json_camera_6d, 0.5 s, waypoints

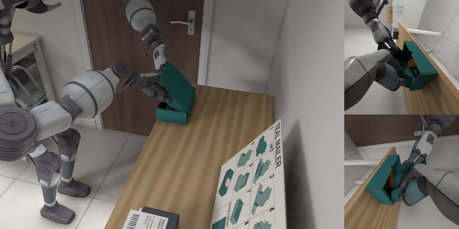R -19 -71 1216, 73 65 22, 33 -61 72, 0, tips 21 46 152, 29 66 154, 7 67 152. L 24 -176 1352, 74 63 24, 19 -54 82, 1, tips 21 -48 152, 30 -68 153, 6 -70 154. Base. Camera 1593, 2 -80 -60
{"right": {"position": [-0.019, -0.071, 1.216], "rotation": [-0.597, 0.455, 0.661, 0.330, -0.612, 0.719], "gripper": 0.000, "thumb": [0.021, 0.046, 0.152], "index": [0.029, 0.066, 0.154], "middle": [0.007, 0.067, 0.152]}, "left": {"position": [0.024, -0.176, 1.352], "rotation": [-0.644, 0.561, 0.520, 0.190, -0.542, 0.819], "gripper": 0.001, "thumb": [0.021, -0.048, 0.152], "index": [0.030, -0.068, 0.153], "middle": [0.006, -0.070, 0.154]}, "base": [0.000, 0.000, 0.000]}

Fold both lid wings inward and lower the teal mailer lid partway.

{"right": {"position": [-0.025, -0.059, 1.229], "rotation": [-0.458, 0.561, 0.689, 0.316, -0.622, 0.717], "gripper": 0.000, "thumb": [0.023, 0.057, 0.149], "index": [0.029, 0.061, 0.152], "middle": [0.006, 0.068, 0.153]}, "left": {"position": [0.017, -0.161, 1.365], "rotation": [-0.499, 0.665, 0.556, 0.202, -0.534, 0.821], "gripper": 0.000, "thumb": [0.023, -0.058, 0.149], "index": [0.030, -0.063, 0.151], "middle": [0.005, -0.070, 0.153]}, "base": [0.000, 0.000, 0.000]}
